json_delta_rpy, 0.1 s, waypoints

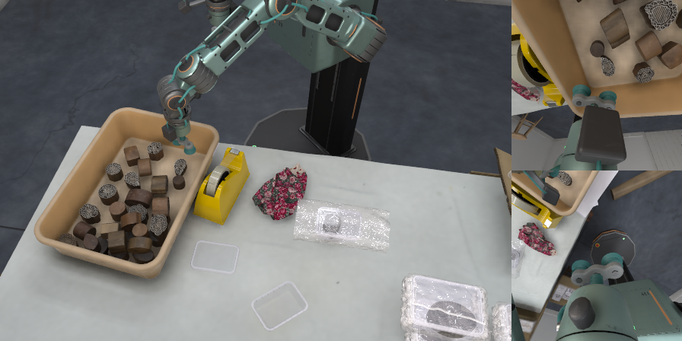R 449 90 325, 0 0 -100, 0 -100 0, 40. L 643 184 123, -1 1 -100, 19 -98 -2, 40. Camera 994 1013 1115, -36 -51 -78, -81 58 0

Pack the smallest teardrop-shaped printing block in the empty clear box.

{"right": {"position": {"x": 0.2, "y": 0.0, "z": 0.6}}, "left": {"position": {"x": 4.8, "y": -5.4, "z": -8.1}, "rotation": {"roll": -0.3, "pitch": -0.3, "yaw": 0.2}}}
